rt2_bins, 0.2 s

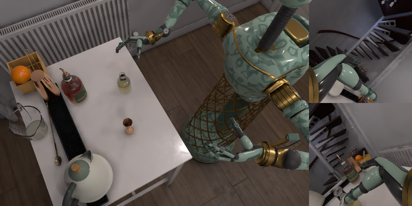R 450 -325 156, 79 59 -15, 60 -80 3, 81, tips 13 -10 103, 18 89 104, 3 90 105. L 415 208 448, 26 -96 11, -96 -27 -9, 81, tips 13 10 103, 18 -89 104, 3 -89 105. Camera 679 300 1084, -22 -36 -91, -88 48 2

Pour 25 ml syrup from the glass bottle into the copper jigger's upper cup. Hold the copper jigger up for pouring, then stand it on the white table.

0 120 133 104 122 140 138 0 128 128 128 128 128 128 128 128 128 128 128 128 128 128 128 0 128 128 128 128 128 128 128 128 128
